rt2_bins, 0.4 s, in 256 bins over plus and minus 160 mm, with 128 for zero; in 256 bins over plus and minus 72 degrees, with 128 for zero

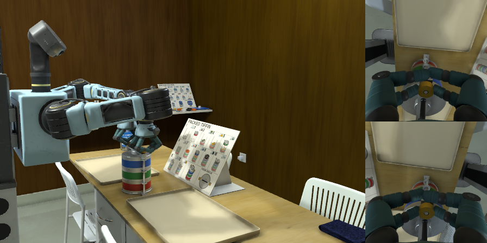R 425 -71 175, 1 0 -100, -100 -7 -1, 0, tips 19 -9 105, 19 3 99, -19 18 108, -19 -17 108. L 427 121 175, -1 0 -100, 100 8 -1, 0, tips 19 9 105, 19 -2 99, -19 -18 108, -19 17 108. Base. Camera -167 -1255 524, 54 83 -16, 84 -54 1

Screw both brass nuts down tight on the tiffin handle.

0 118 133 128 128 128 56 217 128 124 132 128 134 133 128 134 135 128 122 136 137 124 128 128 128 56 217 128 133 133 128 120 135 128 121 136 128 135 137 128 128 128
